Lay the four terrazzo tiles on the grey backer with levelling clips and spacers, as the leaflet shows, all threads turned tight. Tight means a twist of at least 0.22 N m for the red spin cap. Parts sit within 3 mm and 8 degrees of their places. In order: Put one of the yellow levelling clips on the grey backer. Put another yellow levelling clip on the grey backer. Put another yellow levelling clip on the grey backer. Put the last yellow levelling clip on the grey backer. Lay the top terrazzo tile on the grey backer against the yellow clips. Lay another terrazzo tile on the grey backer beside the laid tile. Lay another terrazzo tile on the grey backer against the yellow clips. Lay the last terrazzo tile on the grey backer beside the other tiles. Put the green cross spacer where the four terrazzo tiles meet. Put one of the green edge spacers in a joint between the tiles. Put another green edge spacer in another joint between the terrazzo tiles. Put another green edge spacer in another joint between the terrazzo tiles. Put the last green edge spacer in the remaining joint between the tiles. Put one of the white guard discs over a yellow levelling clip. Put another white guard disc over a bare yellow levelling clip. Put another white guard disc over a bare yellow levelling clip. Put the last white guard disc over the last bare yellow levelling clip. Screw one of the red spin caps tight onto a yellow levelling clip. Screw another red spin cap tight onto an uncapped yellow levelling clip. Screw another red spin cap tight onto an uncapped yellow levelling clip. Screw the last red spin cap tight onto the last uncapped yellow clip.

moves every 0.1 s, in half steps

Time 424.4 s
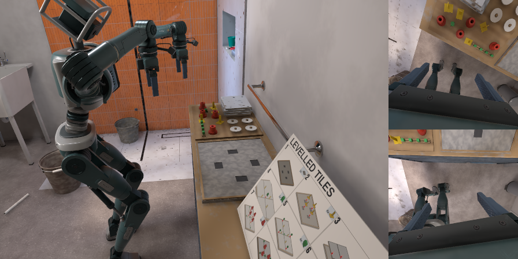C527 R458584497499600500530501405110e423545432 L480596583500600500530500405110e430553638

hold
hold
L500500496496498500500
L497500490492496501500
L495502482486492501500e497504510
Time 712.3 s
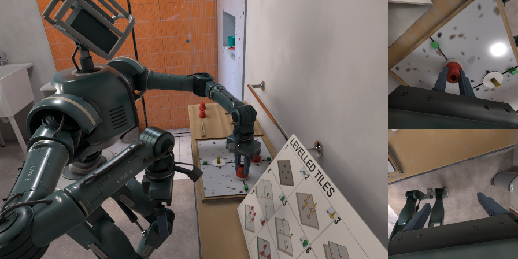C527 R474629379497600499501499400110e423585328 L535647449499600501436499577025e505587518

L500500500500616500500e501494498
L500500500500614500500
L500500500498616499500
L500500500498616499500e502490501
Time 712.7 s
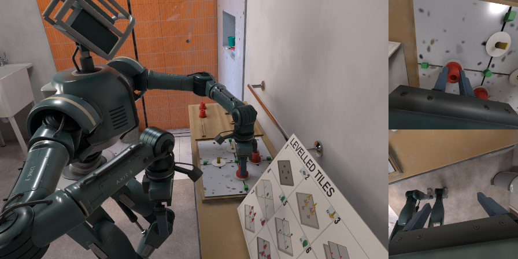C527 R474629379497600499501499400110e423585328 L535647449499600501514499599025e506586517

L500500500498616499500
L500500500500616500500
L500500500500608500512
L500500500500568500500
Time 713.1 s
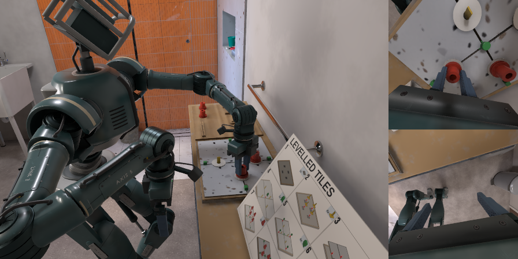C527 R475629379497600499501499400110e423585328 L535647449499600501580500561035e506585517

L500500500500516500500
L500500500500456500500
L500500500500412500500e501498498
L500500500500388500500
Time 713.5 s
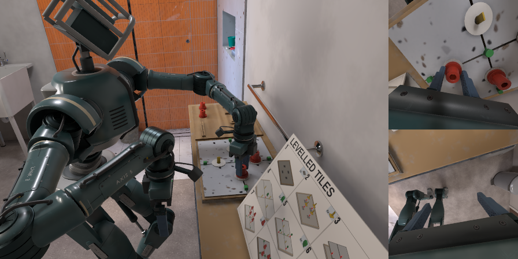C527 R474629379497600499501499400110e423585328 L535647449499600501551500586037e506585517

L500500500500384500500
L500500500500386500500
L500502500502386501500e498504499
L500502500502384501500
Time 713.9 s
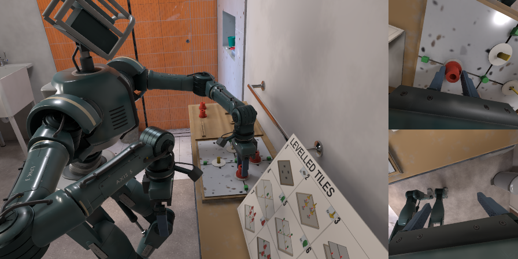C527 R475629379497600499501499400110e423585328 L535647449499600501471499596037e506586517

L500500500500384500500e500500500
L500500500500386500500
L500498500499384502500
L500500500499386502500
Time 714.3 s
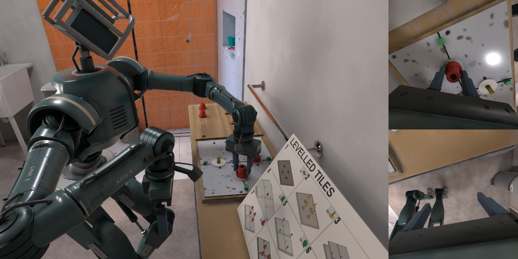C527 R474629379497600499501499400110e423585328 L535647449499600500410499543037e505587517

L500500500500386500500e500502500
L500500500502386501500
L500500500502386501500
L500502500500384500500e499506502
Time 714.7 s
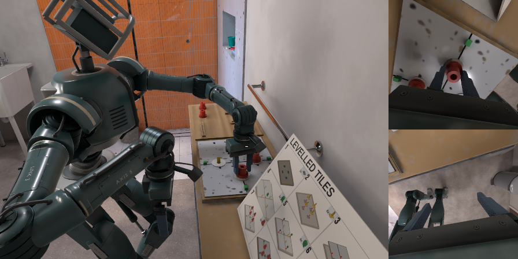C527 R474629379497600499501499400110e423585328 L535647449499600501407499464037e505589517

L500500500500386500500
L500498500500384500500
L500500500499384502500
L500500500499384502500e500504500
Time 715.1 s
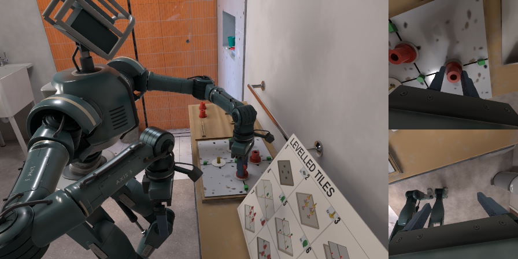C527 R474629379497600499501499400110e423585328 L535647449499600500464500407037e505590517

L499502502502386501500
L500500500502386501500
L498502499500386500500
L500500500500386500500e499506502
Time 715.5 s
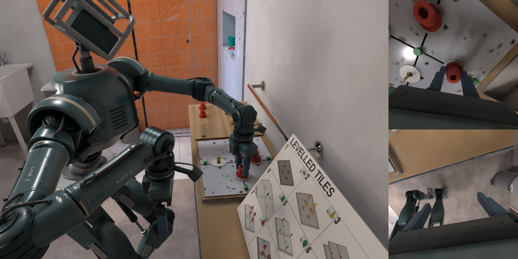C527 R475629379497600499501499400110e423585328 L535647449499600501544501410037e505592517

L500500500500384500500
L502498501500384500500
L500500500500386500500
L500500500500386500500e497508500
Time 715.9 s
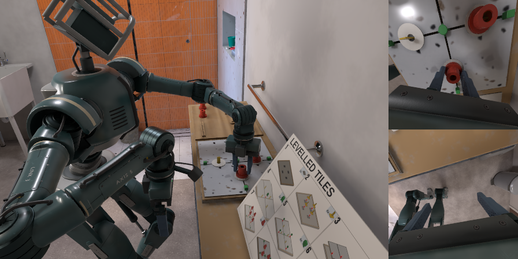C527 R475629379497600499501499400110e423585328 L535647449499600501596501472037e504594517

L500500500500394500480
L500500500500430500500
L498502499499470502500
L500500500500492500500
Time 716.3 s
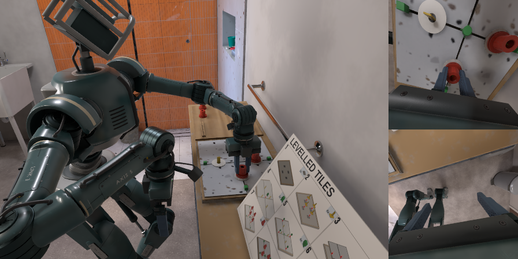C527 R475629379497600499501499400110e423585328 L535647449499600500599501514026e504595517

L500500500
hold
hold
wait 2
L500500500500546500500
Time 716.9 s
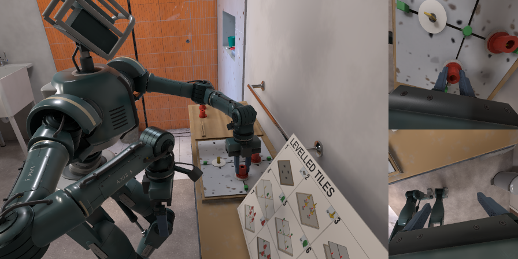C527 R474629379497600499501499400110e423585328 L535647449499600501599500512026e504595517

L500500500500594500500
L500500500500614500500e503484502
L500500500500616500500
L500500500500616500500
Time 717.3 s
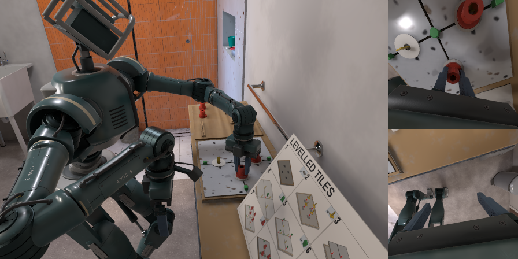C527 R475629379497600499501499400110e423584328 L535647449500600501577501436026e504593517

L500500500500616500500
L500500500500616500500e502486504
L499500502500616500500
L499500502500616500500
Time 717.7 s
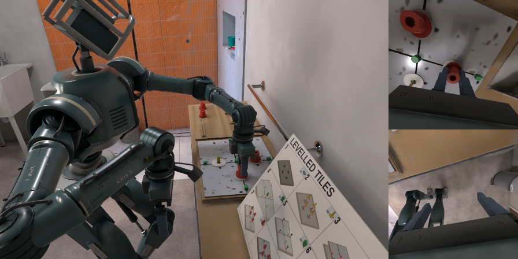C527 R474629379497600499501499400110e423585328 L535647449500600500505500400026e505591518

L499500502500616500500
L499500502502616501500
L499500502503616500500e502488497
L499500502501616498500
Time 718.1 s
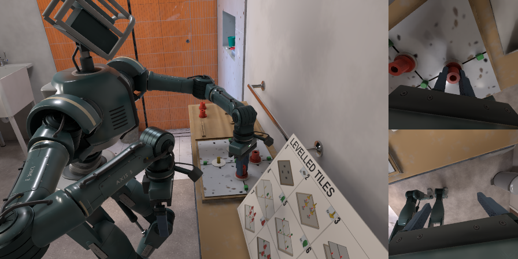C527 R474629379497600499501499400110e423585328 L535647449499600500429500429026e505590517

L500500503500616500500
L500500503500616500500
L500500503501616498500e502490497
L500500503501616498500
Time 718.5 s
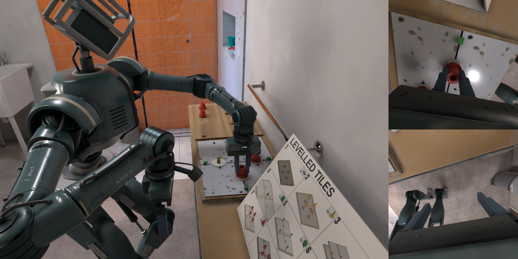C527 R474629379497600499501499400110e423585328 L535647449499600500400499505026e505588518

L500500503501616498500
L503500502501616498500e502488497
L503500502501614498500
L502500501501614498500
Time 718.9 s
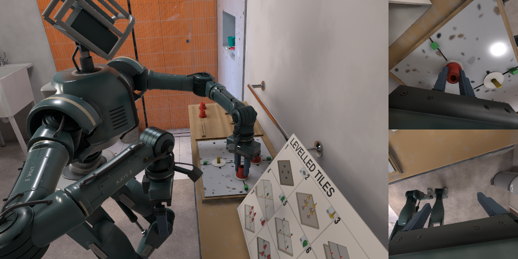C527 R474629379497600499501499400110e423585328 L535647449499600501436499577026e506587517

L502500501501616498500
L502500501498618499500
L502500501498616499500e502492501
L502500501500614497500
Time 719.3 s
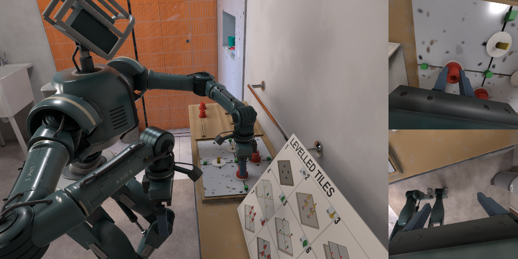C527 R474629379497600499501499400110e423585328 L535648449499600501515500599026e506586518

L503500500500616497500
L503500500500616500500
L503500500500608500511e500492500
L501500498498568499500
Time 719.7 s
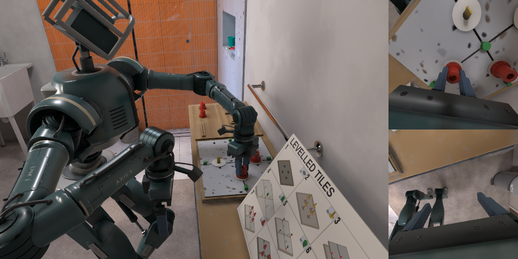C527 R474629379497600499501499400110e423585328 L535648449499600501580501560031e506585517

L501500498498516499500
L500500500500456500500
L500500500500412500500
L500500500500390500500
